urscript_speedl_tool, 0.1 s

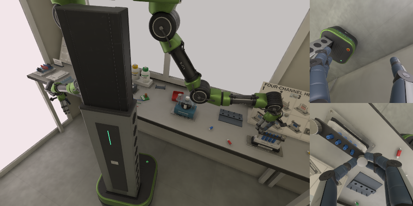R 652 692 644, -1 100 0, -95 -1 -31, 15, tips 0 -17 144, 12 15 146, -12 16 146. L -684 898 1029, 23 97 -8, -30 15 94, 126, tips 0 75 145, 12 -74 147, -12 -74 147. Base. Camera 1663, 2 63 78, 100 -4 0

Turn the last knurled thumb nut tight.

speedl(in_tool([-0.001, 0.000, -0.005, 0.01, -0.01, 0.23]), a=5) # right
rq_move(254) # right
set_thumb([0.000, 0.000, 0.000]) # right
set_index([0.000, 0.000, 0.000]) # right
set_middle([0.000, 0.000, 0.000]) # right
speedl(in_tool([0.000, 0.000, 0.000, 0.00, 0.00, 0.00]), a=5) # left
rq_move(0) # left
set_thumb([0.000, 0.000, 0.000]) # left
set_index([0.000, 0.000, 0.000]) # left
set_middle([0.000, 0.000, 0.000]) # left
set_base([0.000, 0.000, 0.00])
